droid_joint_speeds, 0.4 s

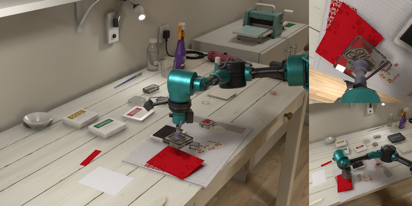R joints 110 28 -71 87 79 -103 56, 572 -132 836, -1 0 -100, 0 -100 0, 0. Torso joints 315. Camera 882 1043 1477, -18 -90 -40, -98 19 2

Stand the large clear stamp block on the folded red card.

[-0.10, -0.21, -0.08, -0.23, -0.14, 0.15, -0.03, 1.00, 0.000]
